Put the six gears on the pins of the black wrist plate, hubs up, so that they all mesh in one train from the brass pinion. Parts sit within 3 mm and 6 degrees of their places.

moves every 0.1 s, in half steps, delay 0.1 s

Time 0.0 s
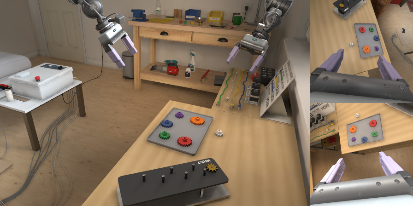C528 R476570470554584500463524410094e408491534 L587578477446575462431486571094e643453506

hold
B500499495
B500495481
B500491463
B500488449
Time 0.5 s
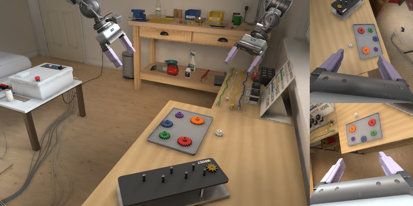C528 R472570472554584498459524412094e407491537 L582578475445575464433487573094e641453503

B501486441
B501485439
B501486443
B501489454
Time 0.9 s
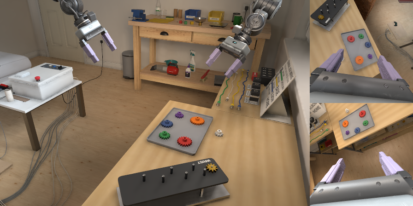C528 R449570483553584488444524421094e398491557 L558578466439575474448486584094e623453484

B501493470
B501497488
hold
hold
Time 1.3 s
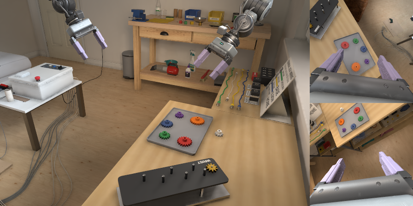C528 R440570489552584484438524425094e394491570 L548578464437575479454486588094e611453475

hold
hold
hold
hold
L490502494501494497460
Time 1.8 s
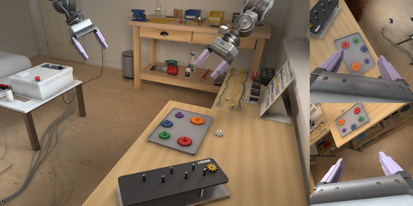C528 R441570489552584484438524425094e394491569 L549578464437575479454486588094e611453475

L478506486504484494460
L457510474504474489460
L437512466505466487500
L418514455506462486500
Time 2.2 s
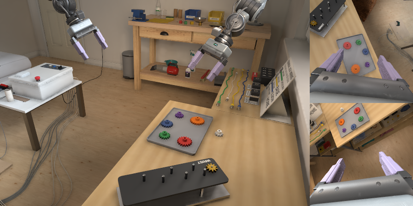C528 R441570489552584484438524425094e394491569 L542580459445579472441488580089e611455476

L406514448504460485460
L406512448502460486469
L416512454501460488500
L434510461499458489500
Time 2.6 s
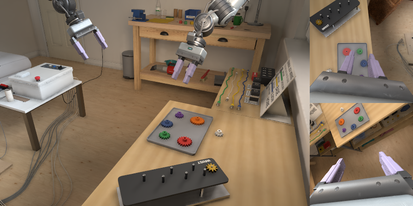C528 R441570489552584484438524425094e394491569 L522583448464584460419493558036e607471480

L450508471497460490500
L468506480497470493500
L482504486497480495500
L493502495498490496500
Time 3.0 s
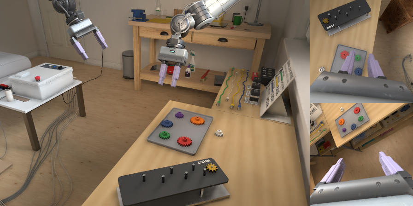C528 R441570489552584484438524425094e394491569 L512584443480585452407498536036e598488485

hold
hold
hold
hold
R500506500e500506500 L500506500e501508502
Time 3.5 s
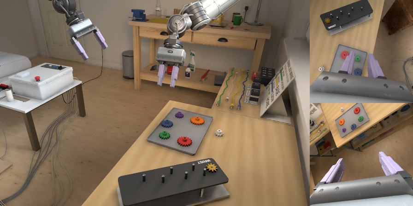C528 R441570489552584484438524425094e394491569 L511585442483585451405500532036e596491486

R500516500e500518500 L500516500e501518502
R500528500e500530500 L501528502e501530502
R500538500e500538500 L500538500e500538500
R500548500e502542499 L500548500e498544501
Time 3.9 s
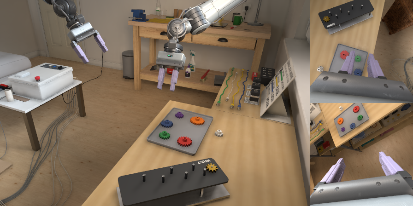C528 R441574489552584484438524425094e394495569 L511589442483585451405500532036e596494486

R500552500e504544498 L500552500e496546502
R500548500e502542499 L500546500e498544501
R500542500e500542500 L500540500e500542500
R500540500e498542501 L500540500e500540500
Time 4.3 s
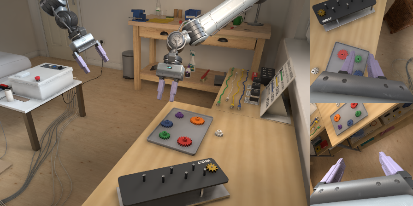C528 R441585489552584484439524425094e395505569 L511600442483585451405500532036e596504486

R500540500e500540500 L500540500e499540498
R500540500e500540500 L500542500e500540500
R500540500e500540500 L500542500e500542500
R500542500e500542500 L500540500e500542500
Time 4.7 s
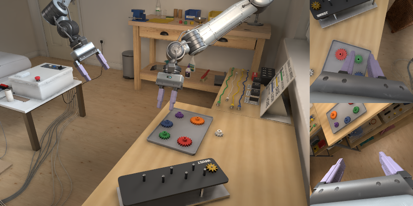C528 R441594489552584484438524425094e395514569 L511609442483585451405500532036e596513486

R500540500e500542500 L500538500e500540500
R500540500e500540500 L500540500e500540500
R500538500e498540501 L500540500e500540500
R500540500e498540501 L500540500e500540500
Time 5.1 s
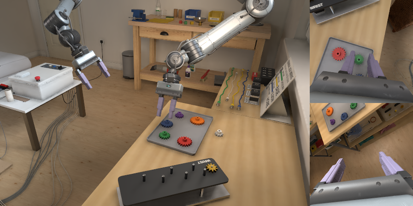C528 R441602489552584484438524425094e395523569 L511617442483585451405500532036e596522486

R500540500e500540500 L500540500e500540500
R500538500e500540500 L500538500e500538500
R500532500e498538501 L500530500e504536498
R500520500e496530502 L500518500e505526497
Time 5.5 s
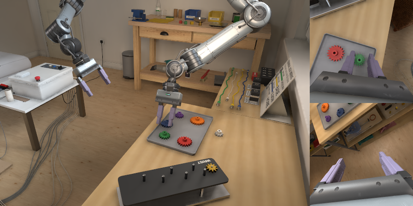C528 R441612489552584484438524425094e395532569 L511627442483585451405500532036e596531486

L500508500
hold
hold
hold
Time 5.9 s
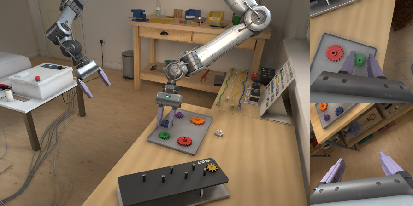C528 R441613489552584484438524425094e394535569 L511628442483585451405500532036e596534486

hold
L501514502
L503526501500498500500
L502534504
L501534502
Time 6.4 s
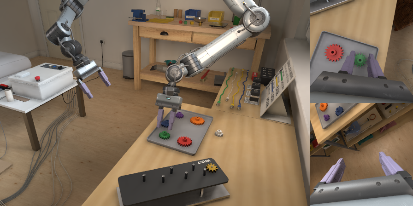C528 R441613489552584484438524425094e394535569 L512631442484585451405500532036e595536487

L500526500
L500516500
L502508499
hold
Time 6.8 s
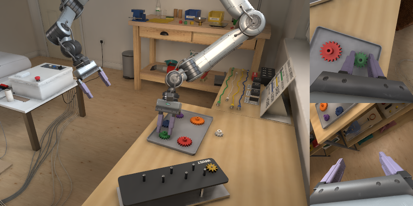C528 R441613489552584484438524425094e394535569 L512637443484585450405500531036e593539488

hold
L500500500500500500464
hold
hold
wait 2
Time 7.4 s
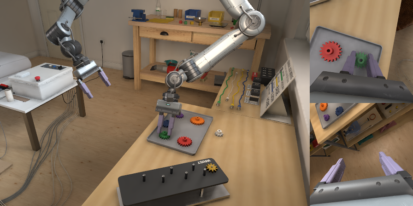C528 R441613489552584484438524425094e394535569 L512637443484585450405500531033e593539488

hold
L500498500
L500484500
L500468500
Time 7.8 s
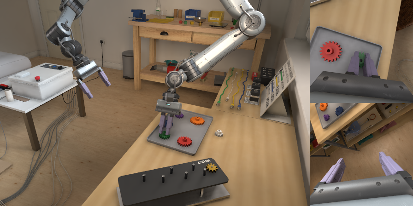C528 R441614489552584484438524425094e394535569 L512637443484585450405500531017e593539488

L502450499
L500438500
L500448500
L500468500
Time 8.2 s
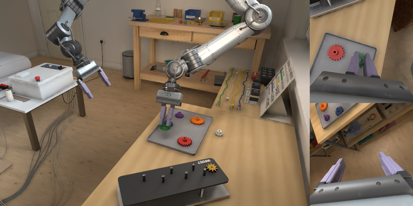C528 R441613489552584484438524425094e394535569 L512625443484585450405500531017e597533485

L497484499
hold
hold
hold
L506498488500498500500
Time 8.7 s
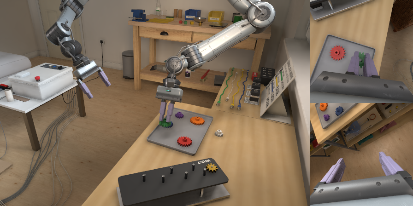C528 R441614489552584484438524425094e394535569 L512622443484585451405500531017e598531484

L512496474500496500500
L521492452502492499500
L531488430502490499500e503494496
L537484407500488500500e501494493
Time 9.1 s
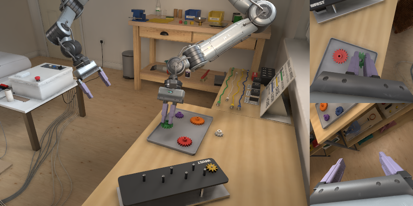C528 R441614489552584484438524425094e394535569 L514621437486586450404500528017e599530484

L545480394500488500500
L546478387500488500500
L547478386500488500500
L546478387500488500500
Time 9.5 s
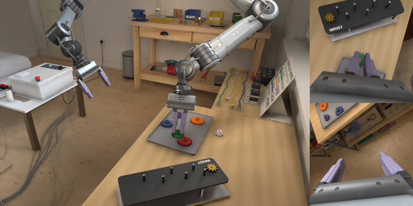C528 R441614489552584484438524425094e394535569 L524617414490586449402500519017e598528480

L546480389500488500500
L544482397500490500500
L538486408500490500500e471506476
L530492424e470508479
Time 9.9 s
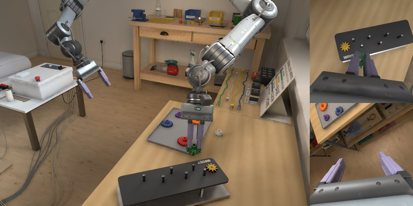C528 R441614489552584484438524425094e394535569 L534613390494586449401500511017e593527474

L523500442e473506482
L516506464
L507512483
L504512494
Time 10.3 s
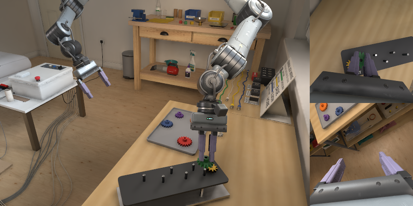C528 R441613489552584484438524425094e394535569 L539612377496586449400500508017e588529470

L501508497
L500504500
hold
hold
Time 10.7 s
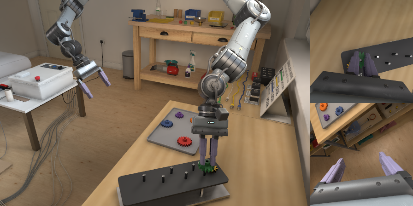C528 R441614489552584484438524425094e394535569 L540615376496586449400500508017e587530470

hold
L500502500
L500506500500498500500
L498508501
L498506501
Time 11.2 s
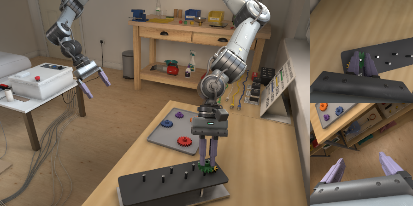C528 R441614489552584484438524425094e394535569 L539616376496586449400500507017e586530470

L500506500
L500510500
L500512500
L500510500
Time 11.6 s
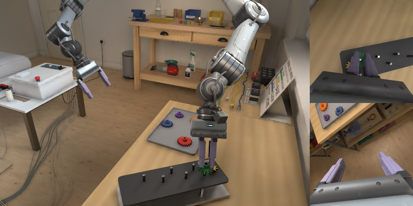C528 R441614489552584484438524425094e394535569 L539617376496586448400500507017e585531470

L500510500
L500510500
L501512502
L501512502
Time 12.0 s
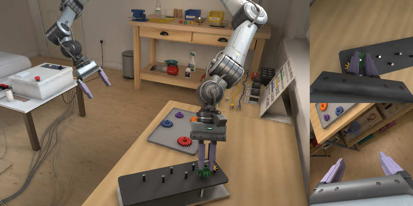C528 R441614489552584484438524425094e394535569 L539620376496586448400500507017e584532470

L500512500
L500512500
L502510499
L503508501500500500510
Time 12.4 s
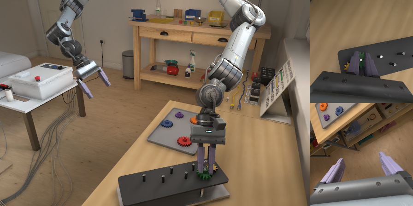C528 R441614489552584484438524425094e394535569 L539622376496586449400500507017e583533470

L501504502500500500509
hold
hold
L500500500
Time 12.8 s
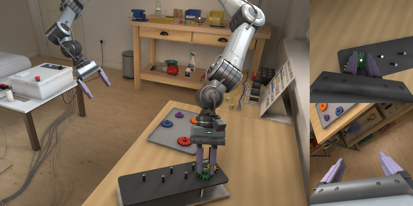C528 R441614489552584484438524425094e394535569 L539623376496586448400500507026e583533470

hold
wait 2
L500488500
L502474504
L511464523
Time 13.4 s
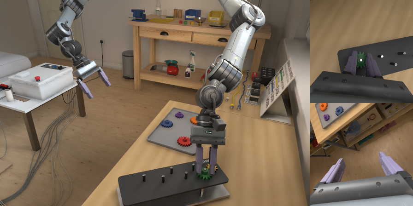C528 R441614489552584484438524425094e394535569 L539623376496586449400500507026e583532470

L522464550500498500510
L534480579500492500500
L542500602500486500500e571468546
L548514613500480500500e564472549
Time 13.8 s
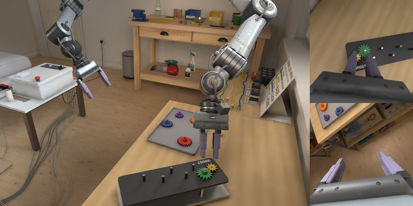C528 R441613489552584484438524425094e394535569 L544615386498585448400500505026e595526475

L550518613500476500500e556470546
L549518612500474500500e547470542
L549520612502474499500e540474541
L548520613502474499500e535476541
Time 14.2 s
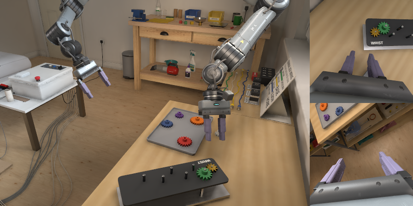C528 R441613489552584484438524425094e394535569 L553618408505585448400500490036e608519485

L547520611500476500500e532476538
L545520603500476500500
L542522591500474500500
L531524574500474500500
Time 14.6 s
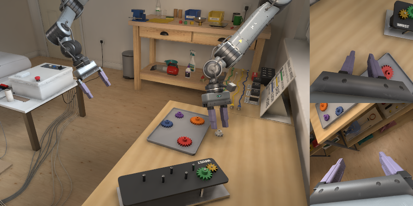C528 R441614489552584484438524425094e394535569 L565623436516586451405500469036e615514493

L522528554500478500500
L513526532500484500500
L508518512502490499500
L504510503
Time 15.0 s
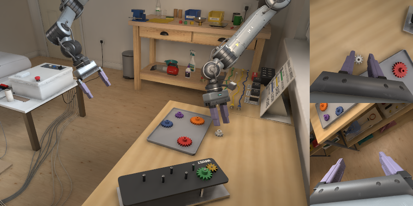C528 R441614489552584484438524425094e394535569 L570628448523586454411500455036e616517498

L500504500500498500500
hold
hold
L500512500
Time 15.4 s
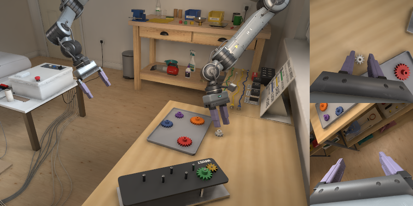C528 R441614489552584484438524425094e394535569 L570630448525586455413500451036e615518499

L500524500
L498532501
L498534501
L500526500
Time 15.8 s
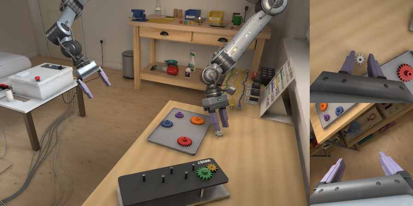C528 R441614489552584484438524425094e394535569 L570633448525586455412500452036e613521499

L500514500
L502506499
hold
hold
